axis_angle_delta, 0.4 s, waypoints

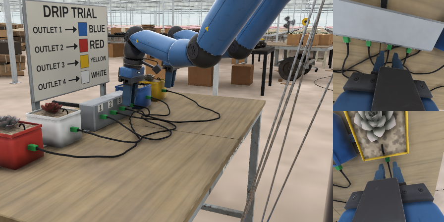R 603 -392 875, 14 0 -99, 0 -100 0, 25. L 599 -22 876, 14 0 -99, 0 -100 0, 25. Base. Camera 10 992 1144, 39 -89 -25, -92 -40 1

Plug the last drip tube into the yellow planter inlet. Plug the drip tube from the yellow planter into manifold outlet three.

right position: -6.8 0.0 5.9; rotation: -0.21 -0.98 0.00 1.2; gripper: 6.6
left position: -6.9 0.0 5.8; rotation: -0.55 -0.82 -0.16 0.3; gripper: 6.9
base: 0.0 0.0 0.0
